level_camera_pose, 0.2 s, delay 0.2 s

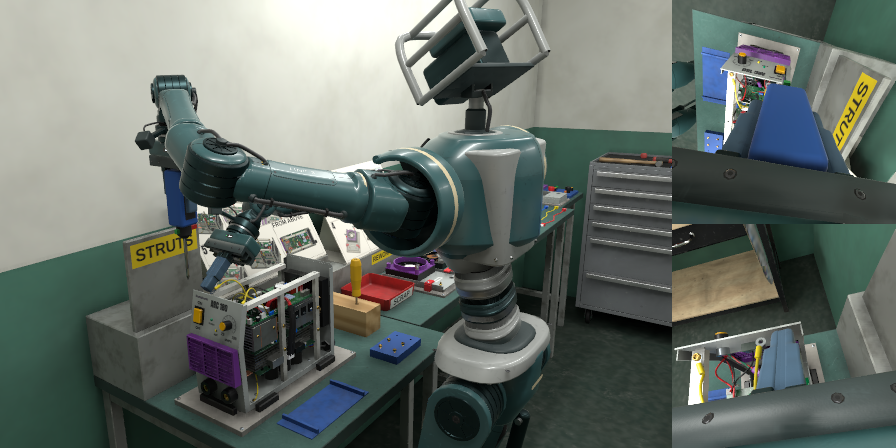R -269 423 1108, -45 64 -62, -81 0 59, 0. L -298 244 1070, 0 100 0, -81 0 59, 43. Base. Camera 1480, 0 26 97, 100 2 0
R433606527455564438419500559000 L426561518500600500419500559043 B500500500

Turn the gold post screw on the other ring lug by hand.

R433606526455564438419500559000 L426561518500600500419500559033
